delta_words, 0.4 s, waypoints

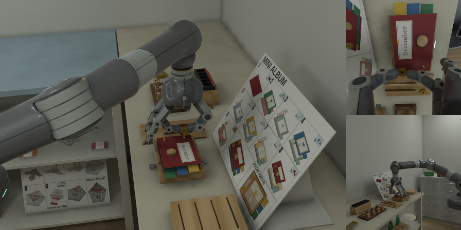R 10 672 1024, 0 100 0, -100 0 -6, 16, tips 0 -23 158, 30 100 174, 0 16 160, -30 100 174. Base. Camera 746, -2 52 86, 100 3 0

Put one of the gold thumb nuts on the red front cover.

R down 8 near 2 close 15t500503499i500500500m500495498r500500500 B500500500
